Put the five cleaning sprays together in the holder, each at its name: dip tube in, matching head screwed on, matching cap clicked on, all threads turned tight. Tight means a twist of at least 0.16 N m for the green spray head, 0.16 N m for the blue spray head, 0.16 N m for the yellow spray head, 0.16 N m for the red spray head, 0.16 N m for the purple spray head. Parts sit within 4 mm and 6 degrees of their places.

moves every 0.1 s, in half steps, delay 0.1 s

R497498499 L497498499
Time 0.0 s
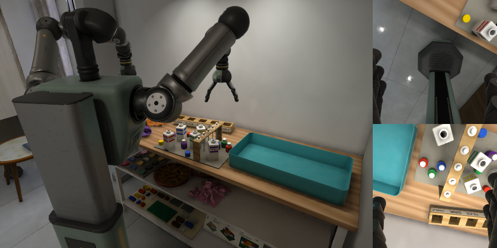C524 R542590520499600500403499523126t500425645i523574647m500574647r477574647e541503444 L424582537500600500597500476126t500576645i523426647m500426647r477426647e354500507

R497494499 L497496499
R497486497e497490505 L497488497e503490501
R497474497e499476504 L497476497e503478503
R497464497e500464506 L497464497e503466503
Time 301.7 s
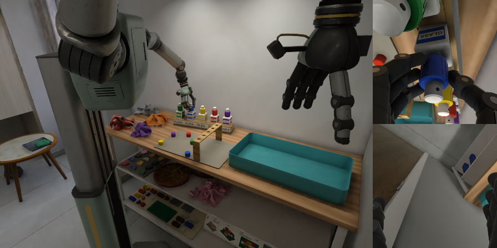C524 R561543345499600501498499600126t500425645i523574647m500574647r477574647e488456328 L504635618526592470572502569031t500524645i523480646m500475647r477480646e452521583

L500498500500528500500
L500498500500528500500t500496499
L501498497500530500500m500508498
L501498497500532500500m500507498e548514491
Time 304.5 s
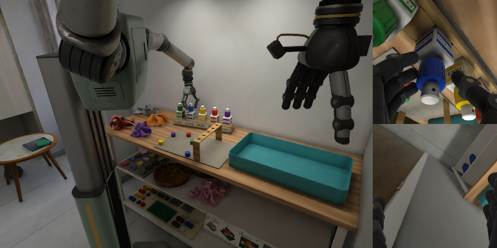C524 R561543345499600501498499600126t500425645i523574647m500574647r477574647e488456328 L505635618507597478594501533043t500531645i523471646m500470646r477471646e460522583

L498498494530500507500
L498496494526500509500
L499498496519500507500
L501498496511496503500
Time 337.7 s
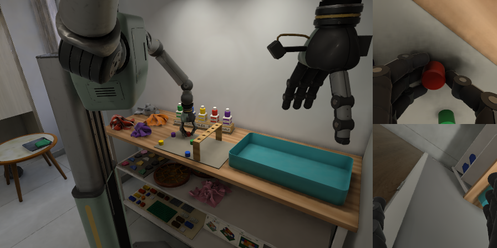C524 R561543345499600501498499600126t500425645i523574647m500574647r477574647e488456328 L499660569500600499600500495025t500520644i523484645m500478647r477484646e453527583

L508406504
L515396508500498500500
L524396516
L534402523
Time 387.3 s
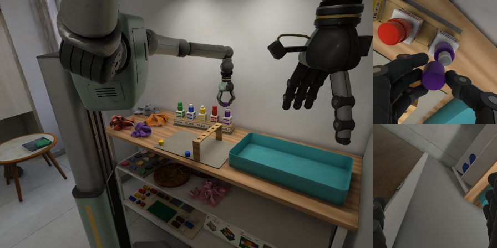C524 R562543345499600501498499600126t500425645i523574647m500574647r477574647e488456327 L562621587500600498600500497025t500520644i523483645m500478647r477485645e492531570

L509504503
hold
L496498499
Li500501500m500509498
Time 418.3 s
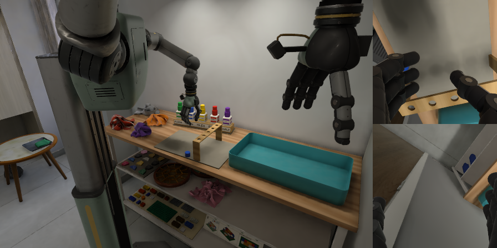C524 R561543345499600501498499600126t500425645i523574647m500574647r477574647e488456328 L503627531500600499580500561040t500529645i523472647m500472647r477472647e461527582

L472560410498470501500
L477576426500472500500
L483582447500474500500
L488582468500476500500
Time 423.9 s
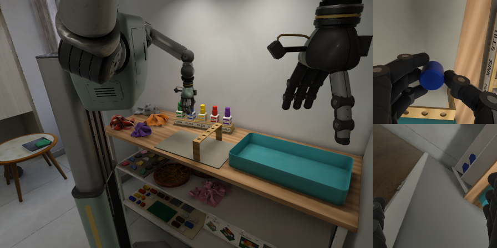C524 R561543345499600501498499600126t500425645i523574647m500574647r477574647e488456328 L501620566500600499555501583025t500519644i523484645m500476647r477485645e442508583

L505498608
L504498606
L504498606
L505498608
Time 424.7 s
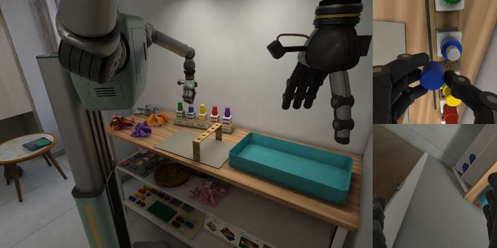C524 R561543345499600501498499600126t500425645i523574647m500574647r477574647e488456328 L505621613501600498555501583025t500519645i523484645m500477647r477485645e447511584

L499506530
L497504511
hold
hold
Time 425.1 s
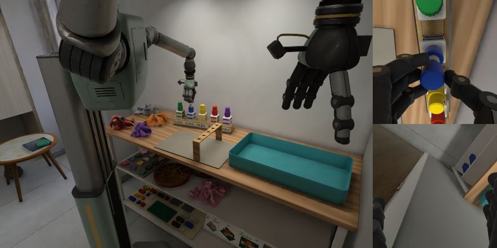C524 R561543345499600501498499600126t500425645i523574647m500574647r477574647e488456328 L505622617501600499555501583025t500519645i523484645m500477646r477485645e449513584

hold
Lt500495499
hold
L499496498
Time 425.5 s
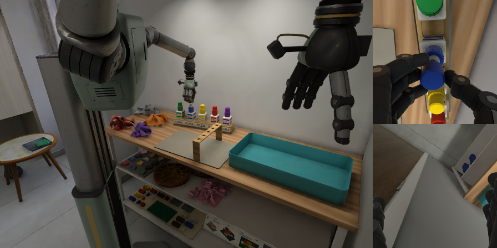C524 R561543345499600501498499600126t500425645i523574647m500574647r477574647e488456328 L505622617501600499555501583025t500520645i523484645m500477646r477485645e449513584

Lm500509498
L499496496t500496498m500507498
Lt500496499i500499501m500507499
Lt500497499r500499501
Lt500496499m500508498r500499500
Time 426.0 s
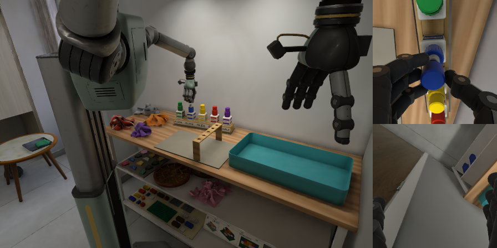C524 R561543345499600501498499600126t500425645i523574647m500574647r477574647e488456328 L505622617501600499555501583025t500520645i523483646m500477647r477485645e449513584

L497502499m500507498
L497508499498500501500t500497499m500506499r500499500
L497512499t500498499i500499500m500505499
L499512498498500501500
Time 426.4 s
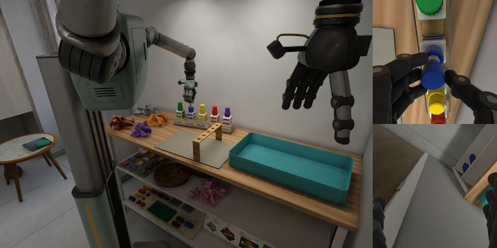C524 R561543345499600501498499600126t500425645i523574647m500574647r477574647e488456328 L505623617500600498555501583025t500520645i523483646m500477647r477484646e449514584

L499514496
L497514497t500496499m500507498
L497514499t500494499i500501500r500501500
L497516499t500493498i500502500m500508498
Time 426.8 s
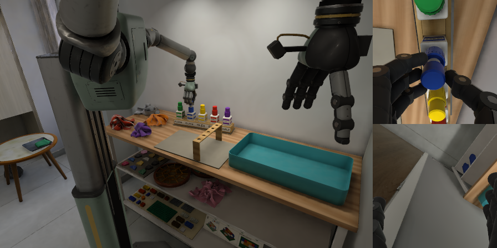C524 R561543345499600501498499600126t500425645i523574647m500574647r477574647e488456328 L505627617500600497555502583026t500521645i523482646m500477647r477484646e451517584

L497516497
L497512497t500495499m500507499
L497506499t500497499i500499500m500506498
Lt500498499r500499500
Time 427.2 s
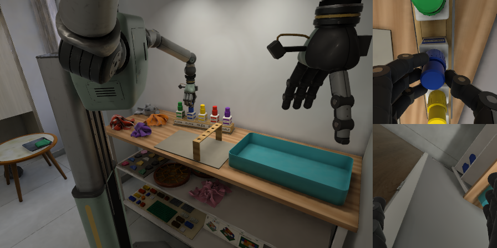C524 R561543345499600501498499600126t500425645i523574647m500574647r477574647e488456328 L505630617500600497555502583025t500520645i523484646m500477647r477484646e452518584

Lm500505498
Lt500498499i500499500m500505499
Lt500497499m500506499
Lt500498500m500503500
Lt500500501m500501500
Lt500501500m500499500
Li500499500r500499500
Lt500501499i500498500m500499499r500498500
Lt500502500m500499500
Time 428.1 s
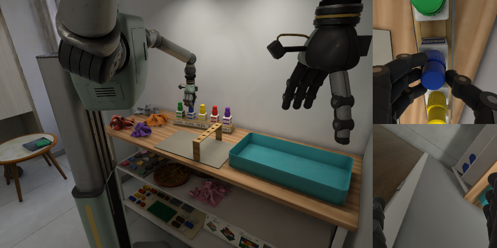C524 R561543345499600501498499600126t500425645i523574647m500574647r477574647e488456328 L505630617500600497555502583028t500522645i523482646m500476647r477483646e452518584

Lt500506500i500494500m500495500r500494500
Lt500507500i500493500m500494500r500492500
Lr500492501
Lm500498500
Li500498501m500501500
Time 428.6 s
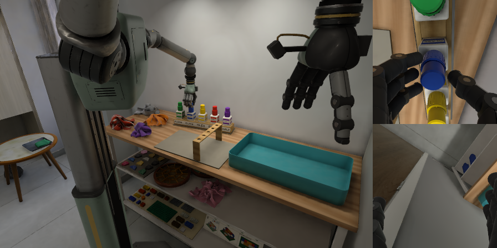C524 R561543345499600501498499600126t500425645i523574647m500574647r477574647e488456328 L505630617500600497555502583040t500528645i523475646m500470647r477475646e452518584

Li500499500m500502500
L497492499i500499500m500503500
L497480497m500502500
L497472497502500499500
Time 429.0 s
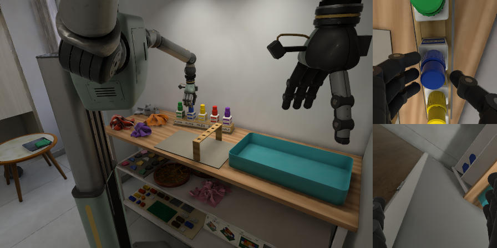C524 R561543345499600501498499600126t500425645i523574647m500574647r477574647e488456328 L505629617500600497555502583039t500529645i523474646m500472647r477474647e452518584

L497470497
L491474490502500499500
L485482480
L480492471
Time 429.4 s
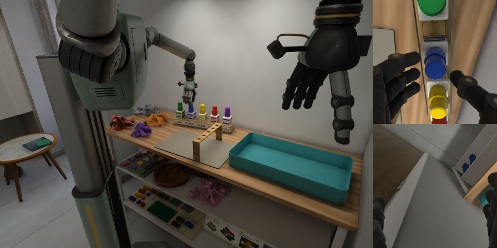C524 R561543345499600501498499600126t500425645i523574647m500574647r477574647e488456328 L504624616500600499555501583038t500529645i523473646m500473647r477474647e449514584

L480498471
L485508478
L492518488
L494526495
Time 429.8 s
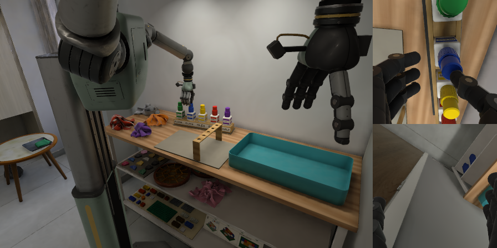C524 R561543344499600501498499600126t500425645i523574647m500574647r477574647e488456328 L501625612501600499555500584039t500530645i523473646m500473647r477474647e445510583

L496536495t500499500
L494544495
L494550494
L494552494t500501503
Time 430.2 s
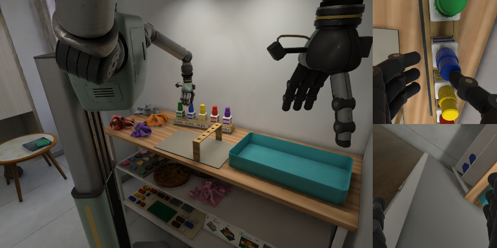C524 R561544343499600501498499600126t500425645i523574647m500574647r477574647e489456328 L502626612503600503554496584036t500527642i523473646m500473647r477474647e446510584

Lt500502504
L491540492t500503505
L491524492t500504505
L491508492t500504505
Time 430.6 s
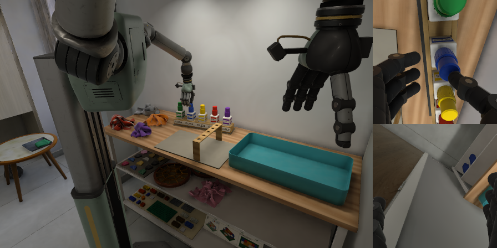C524 R561544343499600501498499600126t500425645i523574647m500574647r477574647e489456328 L501625612504600504554495584036t500527643i523473646m500473647r477474647e445510583

L494496494
L499490503t500503503
L509490516
L515494522t500501501
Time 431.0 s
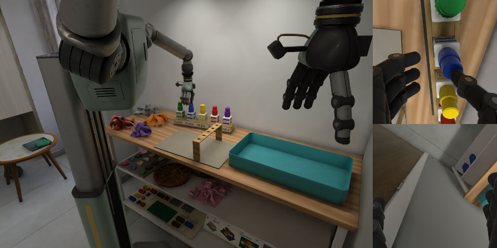C524 R561543345499600501498499600126t500425645i523574647m500574647r477574647e488456328 L502624613501600499555500583040t500531647i523473646m500473647r477474647e446510584

L515500522t500498498
L511510515
L504518507
L498522501
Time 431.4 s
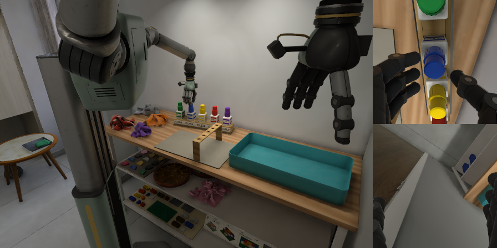C524 R561543345499600501498499600126t500425645i523574647m500574647r477574647e488456328 L505626617500600498555501583039t500529646i523473646m500473647r477474647e450515584

L495522497
L495518497
hold
hold
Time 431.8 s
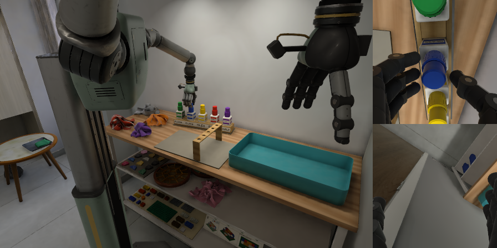C524 R561543345499600501498499600126t500425645i523574647m500574647r477574647e488456328 L504630617500600498555501583038t500529645i523473646m500473647r477474647e451517584

Lt500497500i500501500m500502500r500502500
Lt500494500i500505500m500505500r500506500
Lm500505500
Lt500494500i500505500m500505500r500506500
Lt500495500i500505500m500505500
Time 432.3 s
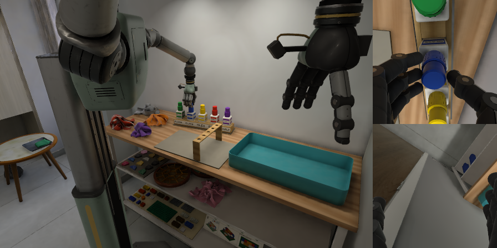C524 R561543345499600501498499600126t500425645i523574647m500574647r477574647e488456328 L504630617500600499555501583029t500524645i523478646m500477647r477479647e451517584

Lt500497499i500501500m500502500
Lt500494498i500501500m500503499r500502499
Lt500492497i500502499m500505498r500503499
Lt500492497
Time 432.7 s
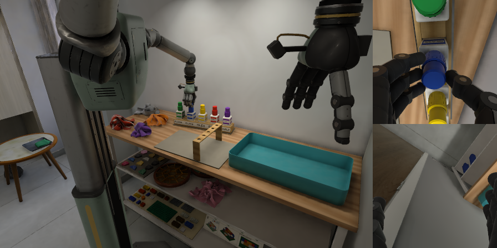C524 R561543345499600501498499600126t500425645i523574647m500574647r477574647e488456328 L505630617500600499555501583026t500521645i523480646m500477647r477482646e451517584

L499494496t500492497i500504499m500508498r500504499
L499492496t500493498
L497490499i500502500
L497490499m500509498
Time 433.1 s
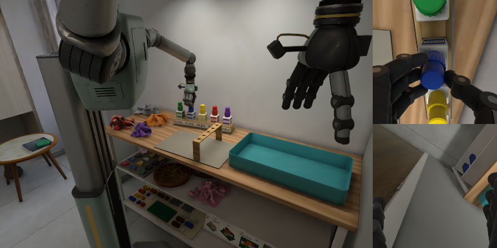C524 R561543345499600501498499600126t500425645i523574647m500574647r477574647e488456328 L505629617500600498555501583025t500519644i523483645m500477647r477485645e451517584

Lm500510497
hold
hold
L497500497t500495499
L497502497m500509498
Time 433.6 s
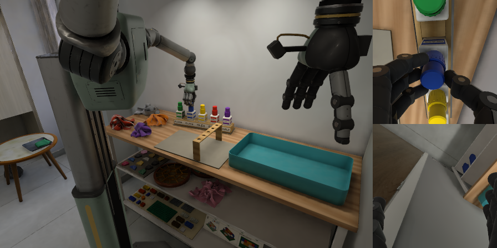C524 R561543345499600501498499600126t500425645i523574647m500574647r477574647e488456328 L505629617500600498555501583025t500519645i523483646m500477647r477486645e451516584

L497504499
L497504499t500496499m500507499
Lt500499499m500502499
Lt500500499m500499500
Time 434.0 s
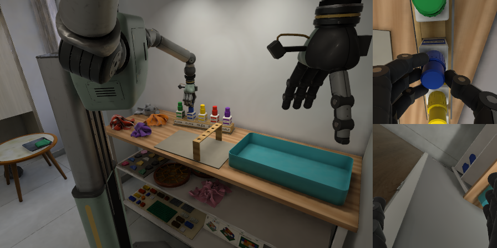C524 R561543345499600501498499600126t500425645i523574647m500574647r477574647e488456328 L505630617500600498555501583027t500520645i523483646m500476647r477486645e451517584

Lt500501500i500499500r500499500
Lt500501500i500498500m500499500r500498500
Lt500501500m500499500
Lt500503500i500496500m500497500r500496500
Lt500507500i500493501m500494500r500491501
Li500493501m500495500r500491501
Li500494501m500498499r500492501
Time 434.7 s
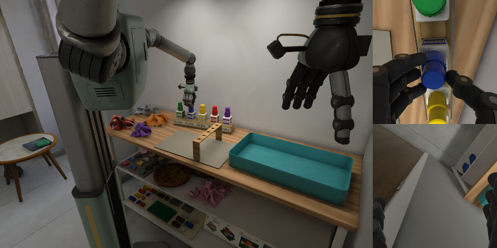C524 R561543345499600501498499600126t500425645i523574647m500574647r477574647e488456328 L505630617500600499555501583035t500525645i523478646m500472647r477480646e451517584

Lm500501499
Lm500503499
L499496498t500501500m500502500
L499482498i500499500r500499500
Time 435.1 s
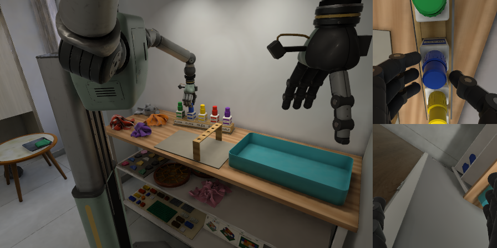C524 R561543345499600501498499600126t500425645i523574647m500574647r477574647e488456328 L505630617500600499555501583038t500528645i523474647m500472646r477474646e451517584

L497464497
L493442490
L491430478t500502500i500498500m500499500r500498500e469470501
L481436454t500505500i500495500m500495500r500495500e457462497
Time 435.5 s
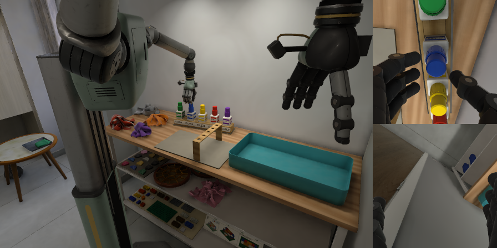C524 R561543345499600501498499600126t500425645i523574647m500574647r477574647e488456327 L504619615500600499555501583038t500529645i523473647m500473647r477473646e446511584

L473452427t500508500i500491500m500492500r500492500
L465472408t500511500i500489500m500489500r500489500
L467486401t500512500i500488500m500488500r500488500
L467496410t500510500i500491500
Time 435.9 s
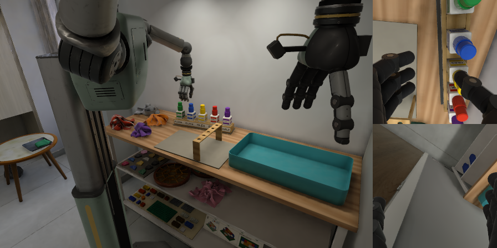C524 R561543345499600501498499600126t500425645i523574647m500574647r477574647e488456328 L499612600500600499555500583054t500536645i523464647m500465647r477465647e438503582

L471498423r500494500
L478500442
L486498462
L491498480m500499500
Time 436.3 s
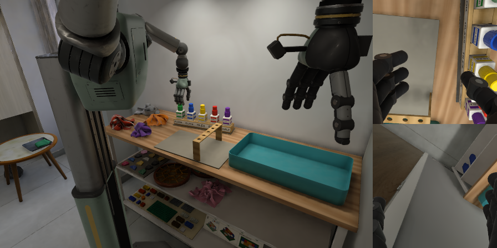C524 R561543345499600501498499600126t500425645i523574647m500574647r477574647e488456328 L493612585500600499555501583069t500544645i523457647m500458647r477457647e432498580

hold
hold
hold
hold
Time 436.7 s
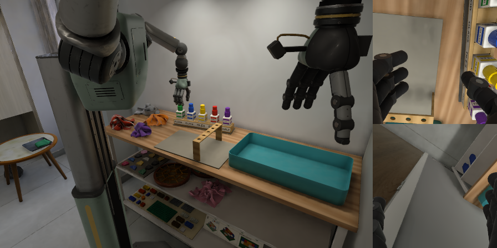C524 R561543345499600501498499600126t500425645i523574647m500574647r477574647e488456328 L493612584500600499555501583069t500544645i523457647m500457647r477457647e432497580

hold
hold
hold
hold
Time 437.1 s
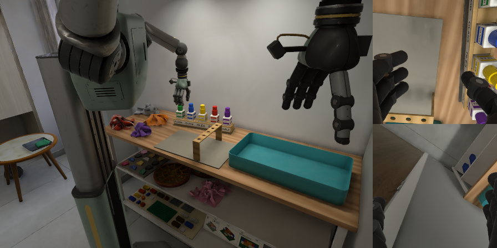C524 R561543345499600501498499600126t500425645i523574647m500574647r477574647e488456328 L493612584500600499555501583069t500544645i523457647m500457647r477457647e432497580

hold
hold
hold
hold
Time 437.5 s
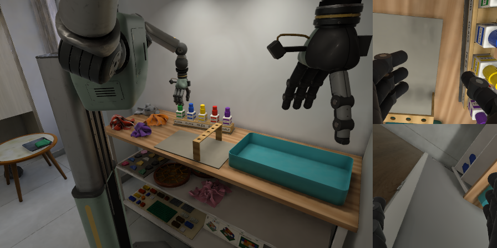C524 R561543345499600501498499600126t500425645i523574647m500574647r477574647e488456328 L493612584500600499555501583069t500544645i523457647m500457647r477457647e432497580

done
